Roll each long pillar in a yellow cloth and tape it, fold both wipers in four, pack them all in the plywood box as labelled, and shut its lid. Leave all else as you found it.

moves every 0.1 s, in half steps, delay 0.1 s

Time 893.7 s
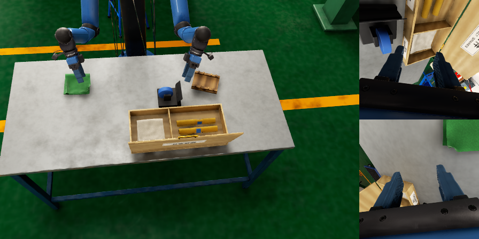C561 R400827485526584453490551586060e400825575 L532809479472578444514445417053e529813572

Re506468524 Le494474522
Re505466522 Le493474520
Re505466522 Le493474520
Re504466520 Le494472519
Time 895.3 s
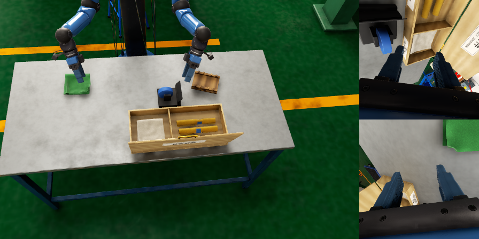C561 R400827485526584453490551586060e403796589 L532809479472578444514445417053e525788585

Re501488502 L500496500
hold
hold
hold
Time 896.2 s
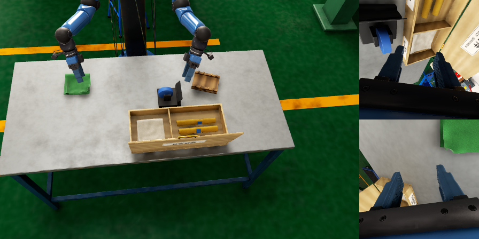C561 R398828487523587457489546588060e402794588 L532809479472578444514445417053e525786585

R472516524525502513500
R470514525524502514500 L500500500
R470512525524504514500
R473514526524504514500
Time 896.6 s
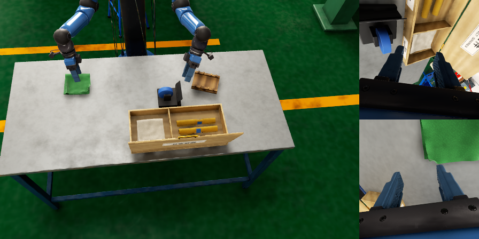C561 R392831492513595473486528595060e402793583 L532809479472578444514445417053e525786585

R473514526523502513500
R472512524523502513500
R477510521519502510500
R485506515514502509500
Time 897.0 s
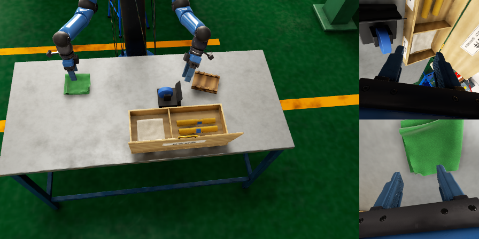C561 R386834498503599490487510599060e401792580 L532809479472578444514445417053e525786585

R492502507
R498500501503500501500
hold
hold
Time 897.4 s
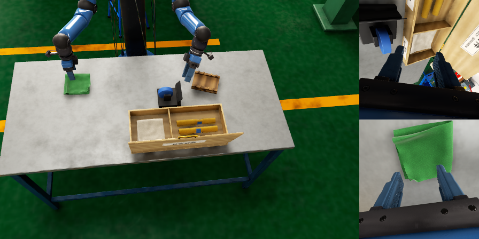C561 R385835499501600495487505599060e401792579 L532809479472578444514445417053e525786585

R500508500
R500520500503500501500
R499532498
R501538497503500501500
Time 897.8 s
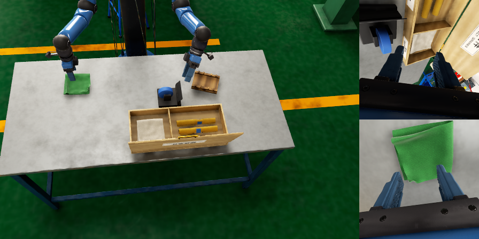C561 R385838499501600496487504599060e401791578 L532809479472578444514445417053e525786585

R501542497503500501500
R499542498503500501500
R499542498503500501500
R500542500503500501500
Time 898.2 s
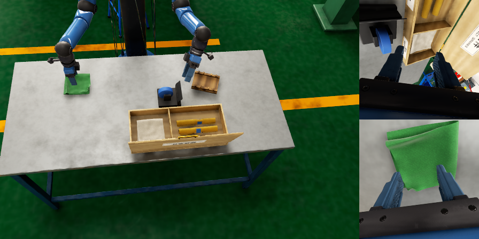C561 R385848498500600499487501599060e401791577 L532809479472578444514445417053e525786585

R500542500
R500540500502500499500
R500532500
R500524500
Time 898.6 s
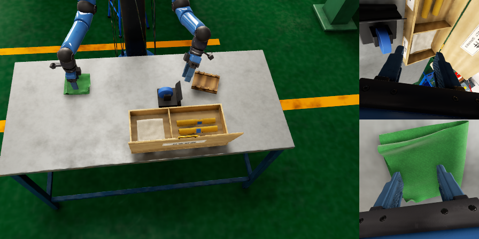C561 R385857498500600501487500599060e401791576 L532809479472578444514445417053e525786585

R501512502
hold
hold
hold
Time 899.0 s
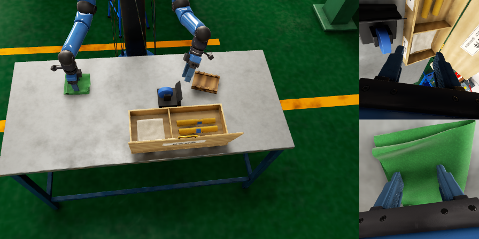C561 R385859498500600500487500599060e401791576 L532809479472578444514445417053e525786585

R498502501
R498504501
R500504500
hold
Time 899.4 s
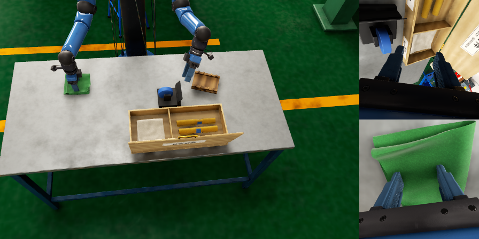C561 R385860498500600500487500599060e401791576 L532809479472578444514445417053e525786585

R500502500
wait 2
R500502500
hold
R503502501
R508504502
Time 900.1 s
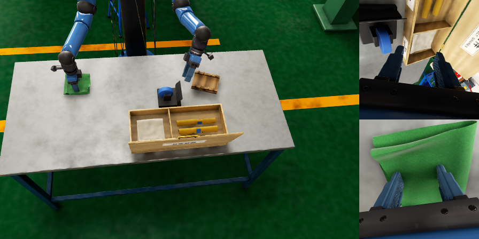C561 R385860498500600500487500599060e401791576 L532809479472578444514445417053e525786585

R516502505
R528502510
R537504514
R540504515
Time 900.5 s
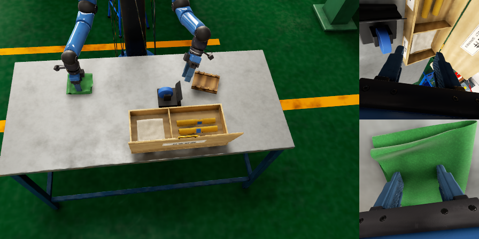C561 R390860500500600500487500599060e402791578 L532809479472578444514445417053e525786585

R538504516
R537504518
R536504519502498499500
R536504519
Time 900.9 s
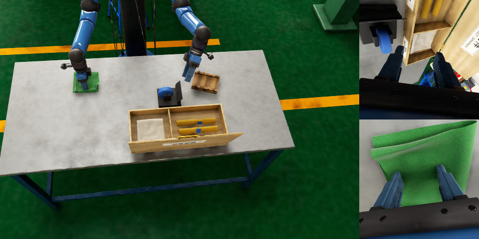C561 R398860503500600500487500599060e405793582 L532809480472578444514445417053e525786585

R534504520
R532504521
R532504521
R530504522
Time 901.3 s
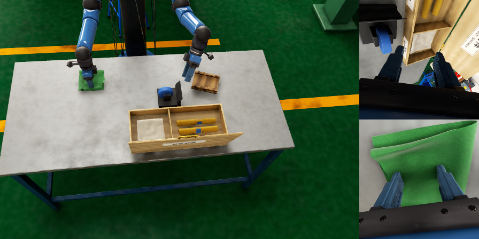C561 R405860507500600500486500599060e406794587 L532809479472578444514445417053e525786585

R528504523
R525504525
R525504525500498500500
R524504528
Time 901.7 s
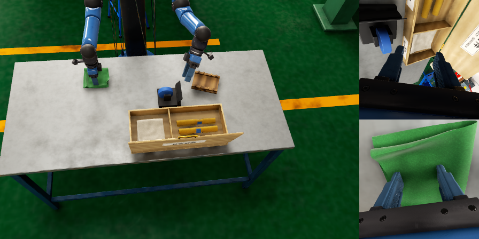C561 R411860512500600499486501599060e407795592 L532809479472578444514445417053e525786585

R521504527
R520504528
R520504528
R518504529
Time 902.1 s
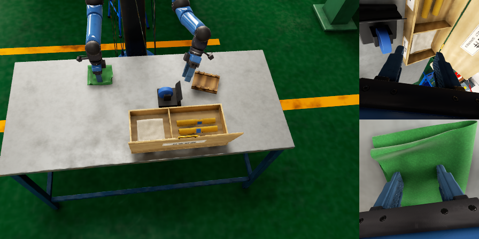C561 R415860517500600499486501599060e407795597 L532809479472578444514445417053e525786585

R516504530
R515504533
R515504533
R515504535
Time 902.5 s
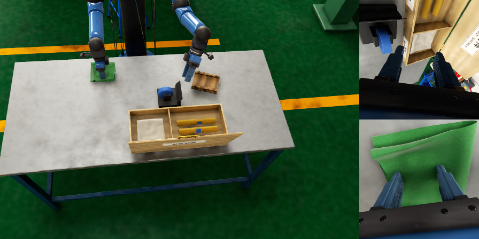C561 R419860523500600499486501599060e407795603 L532809479472578444514445417053e525786585

R515504535
R513504536503498501500
R511504537
R510504540502500499500
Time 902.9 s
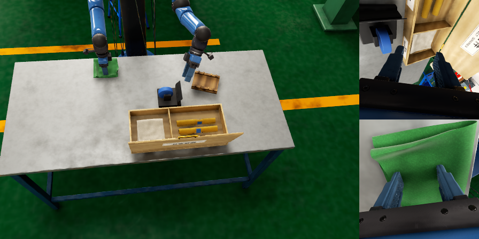C561 R421860531499600499485501599060e406795609 L532809479472578444514445417053e525786585

R509504538
R508504532
R504504525
hold
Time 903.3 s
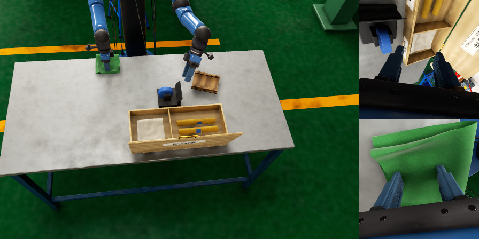C561 R423860537500600499485501599060e404795615 L532809480472578444514445418053e525786585

R501504506 L500500500
hold
R499504503
R500498500500500500500
R499488503502500499500
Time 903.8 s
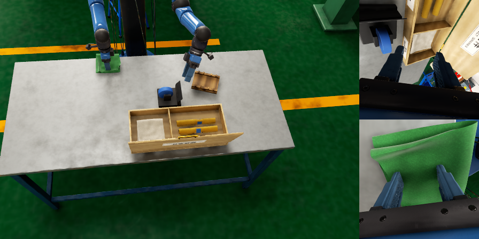C561 R423860538500600499485501599060e404795615 L532809480472578444514445417053e525786585

R498476505502500499497
R497462506495500498500
R496454509486500499500
R496456514478502498500
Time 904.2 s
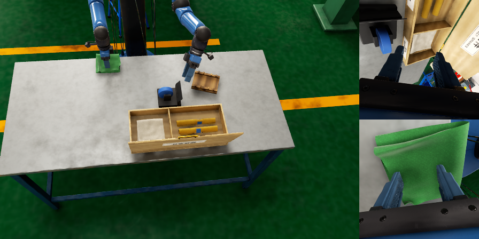C561 R423854539501600496485504599060e403794620 L532809479472578444514445417053e525786585

R498462522473502496500
R496472527470502496500
R496482530470502496500
R497492531471500497500
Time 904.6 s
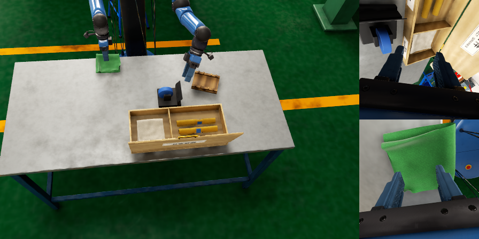C561 R422847543503597476487524596057e397789636 L532809480472578444514445417053e525786585

R498498533471500497496
R497500536470500496500
R496502539470500496495
R495504537470500496500
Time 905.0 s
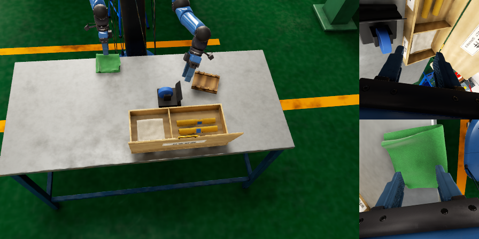C561 R421846551506590456488545589052e386780651 L532809479472578444514445417053e525786585

R495506532473500496500
R495514525478500496500
R497524520480500497500
R498528517483500498500
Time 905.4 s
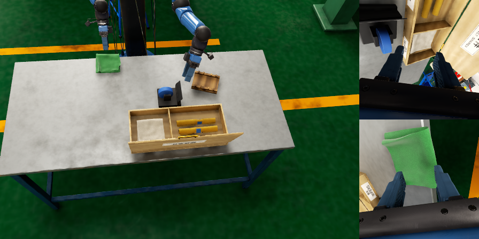C561 R420849558508579440489561579052e367773650 L532809480472578444514445418053e525786585

R499528510483500498500
R498532501483502498500
R501534497482502496500
R503530489485500497500
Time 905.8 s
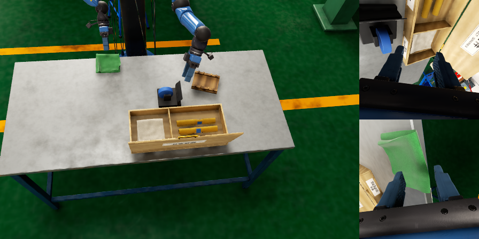C561 R420856559509571430490571570052e352773628 L532809479472578444514445417053e525786585

R506526478490500499500
R505524472495502498500
R505516472
R505506472498500501500
